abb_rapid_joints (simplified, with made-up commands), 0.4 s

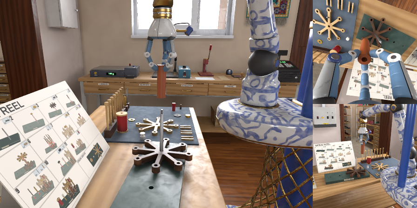R joints -44 15 -23 95 6 71 -56, 456 180 322, 0 0 -100, 25 97 0, 23, tips 0 -20 146, 16 10 145, -16 9 146. Torso joints 584. Base. Camera 419 904 405, 7 -96 -28, -100 -7 0
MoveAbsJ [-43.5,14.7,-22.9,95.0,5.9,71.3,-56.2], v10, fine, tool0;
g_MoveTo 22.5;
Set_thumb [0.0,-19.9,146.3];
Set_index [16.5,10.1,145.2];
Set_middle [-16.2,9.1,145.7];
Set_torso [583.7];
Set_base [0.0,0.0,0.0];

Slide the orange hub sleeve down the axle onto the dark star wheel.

MoveAbsJ [-46.1,22.3,-19.4,85.1,8.0,73.2,-50.3], v200, fine, tool0;
g_MoveTo 7.6;
Set_thumb [0.0,-4.8,139.2];
Set_index [3.4,-1.9,138.2];
Set_middle [-1.7,-4.2,136.6];
Set_base [0.1,0.0,0.0];
